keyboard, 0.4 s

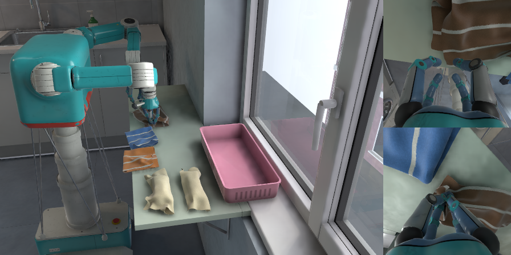R -196 745 1472, 0 100 0, 0 0 100, 0, tips 0 -4 123, 4 0 127, 0 7 127, -10 0 127. L -286 697 1630, -1 100 0, 91 1 -42, 34, tips 0 24 123, 24 0 123, 0 -23 123, -23 0 123. Base. Camera 768, 0 47 88, 100 1 0

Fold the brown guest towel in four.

R> a8 r21
